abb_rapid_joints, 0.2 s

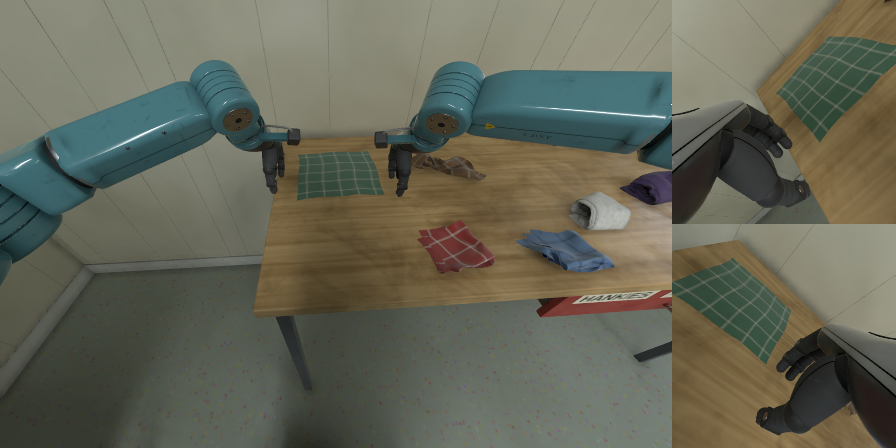R joints 121 31 -104 92 -110 67 -113, 648 -134 923, 0 0 -100, 100 1 0, 48, tips 15 15 124, 21 78 125, 4 77 125. L joints 102 30 -77 89 56 -83 58, 656 132 922, -1 0 -100, -100 -1 1, 43, tips 15 -18 125, 22 -76 125, 4 -76 126. Torso joints 174. Base. Head 0 45. Camera 210 0 1228, 71 0 -71, 0 -100 0
T_ROB_R: MoveAbsJ [121.0,30.8,-104.1,91.7,-109.8,66.8,-113.1], vmax, fine, tool0;
T_ROB_R: g_MoveTo 47.7;
T_ROB_R: Set_thumb [15.2,14.8,124.5];
T_ROB_R: Set_index [21.0,77.7,125.4];
T_ROB_R: Set_middle [4.0,77.3,125.4];
T_ROB_L: MoveAbsJ [101.9,29.5,-76.7,89.1,56.0,-82.6,58.4], vmax, fine, tool0;
T_ROB_L: g_MoveTo 42.9;
T_ROB_L: Set_thumb [14.8,-18.1,124.7];
T_ROB_L: Set_index [21.5,-76.2,125.5];
T_ROB_L: Set_middle [3.6,-75.7,125.8];
Set_torso [173.9];
Set_base [0.0,0.0,0.0];
Set_head [0.0,44.9];

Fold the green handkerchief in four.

T_ROB_R: MoveAbsJ [120.3,28.0,-103.8,87.6,-109.9,66.2,-113.9], vmax, fine, tool0;
T_ROB_R: g_MoveTo 37.9;
T_ROB_R: Set_thumb [16.2,24.8,123.5];
T_ROB_R: Set_index [21.0,70.7,124.4];
T_ROB_R: Set_middle [4.0,73.3,124.4];
T_ROB_L: MoveAbsJ [101.7,28.6,-76.5,87.9,55.6,-81.6,58.0], vmax, fine, tool0;
T_ROB_L: g_MoveTo 43.1;
T_ROB_L: Set_thumb [14.8,-17.9,124.7];
T_ROB_L: Set_index [21.5,-75.4,125.5];
T_ROB_L: Set_middle [3.7,-75.8,125.8];
Set_base [0.0,-0.1,0.0];
